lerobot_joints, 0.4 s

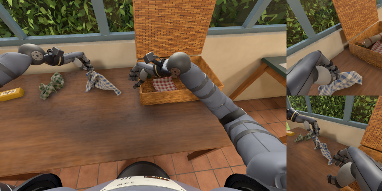R joints 51 24 -45 118 53 -74 57, 481 45 240, -15 55 -82, 92 37 9, 35, tips 15 22 124, 21 72 126, 4 72 126, -12 73 122, -28 74 109. L joints 80 70 -80 98 97 -40 15, 594 282 222, 8 -41 -91, -95 23 -18, 0, tips 15 -39 125, 22 -52 126, 4 -51 126, -12 -47 122, -28 -49 110. Torso joints 690. Base. Head 0 52. Camera 125 0 594, 62 0 -79, 0 -100 0
{"right_j1.pos": 50.7, "right_j2.pos": 24.3, "right_j3.pos": -45.1, "right_j4.pos": 117.7, "right_j5.pos": 53.2, "right_j6.pos": -74.2, "right_j7.pos": 57.1, "right_grip.pos": 36, "right_thumb_x.pos": 15.1, "right_thumb_y.pos": 22.1, "right_thumb_z.pos": 124.4, "right_index_x.pos": 21.3, "right_index_y.pos": 71.5, "right_index_z.pos": 125.8, "right_middle_x.pos": 3.8, "right_middle_y.pos": 71.9, "right_middle_z.pos": 125.5, "right_ring_x.pos": -12.3, "right_ring_y.pos": 72.7, "right_ring_z.pos": 122.1, "right_little_x.pos": -28.0, "right_little_y.pos": 73.9, "right_little_z.pos": 109.1, "left_j1.pos": 79.9, "left_j2.pos": 69.8, "left_j3.pos": -79.9, "left_j4.pos": 98.3, "left_j5.pos": 96.6, "left_j6.pos": -39.8, "left_j7.pos": 15.5, "left_grip.pos": 0, "left_thumb_x.pos": 15.2, "left_thumb_y.pos": -38.7, "left_thumb_z.pos": 125.4, "left_index_x.pos": 21.8, "left_index_y.pos": -51.5, "left_index_z.pos": 126.0, "left_middle_x.pos": 3.9, "left_middle_y.pos": -51.0, "left_middle_z.pos": 125.6, "left_ring_x.pos": -12.4, "left_ring_y.pos": -46.7, "left_ring_z.pos": 121.8, "left_little_x.pos": -28.1, "left_little_y.pos": -49.0, "left_little_z.pos": 109.5, "t1.pos": 689.9, "forward.pos": 0.0, "left.pos": 0.0, "turn_left.pos": 0.0, "pan.pos": 0.1, "tilt.pos": 52.0}

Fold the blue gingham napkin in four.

{"right_j1.pos": 50.7, "right_j2.pos": 24.3, "right_j3.pos": -45.1, "right_j4.pos": 117.7, "right_j5.pos": 53.2, "right_j6.pos": -74.2, "right_j7.pos": 57.1, "right_grip.pos": 36, "right_thumb_x.pos": 15.2, "right_thumb_y.pos": 21.9, "right_thumb_z.pos": 124.4, "right_index_x.pos": 21.2, "right_index_y.pos": 71.6, "right_index_z.pos": 125.8, "right_middle_x.pos": 3.9, "right_middle_y.pos": 72.0, "right_middle_z.pos": 125.5, "right_ring_x.pos": -12.3, "right_ring_y.pos": 72.7, "right_ring_z.pos": 122.0, "right_little_x.pos": -27.9, "right_little_y.pos": 74.1, "right_little_z.pos": 109.0, "left_j1.pos": 80.6, "left_j2.pos": 73.8, "left_j3.pos": -76.1, "left_j4.pos": 103.7, "left_j5.pos": 105.7, "left_j6.pos": -43.1, "left_j7.pos": 14.4, "left_grip.pos": 0, "left_thumb_x.pos": 17.1, "left_thumb_y.pos": -60.0, "left_thumb_z.pos": 117.6, "left_index_x.pos": 20.3, "left_index_y.pos": -39.0, "left_index_z.pos": 121.2, "left_middle_x.pos": 4.1, "left_middle_y.pos": -45.3, "left_middle_z.pos": 122.7, "left_ring_x.pos": -12.3, "left_ring_y.pos": -47.3, "left_ring_z.pos": 121.4, "left_little_x.pos": -27.2, "left_little_y.pos": -49.8, "left_little_z.pos": 109.5, "t1.pos": 689.9, "forward.pos": 0.2, "left.pos": 0.0, "turn_left.pos": 0.0, "pan.pos": 0.0, "tilt.pos": 52.0}
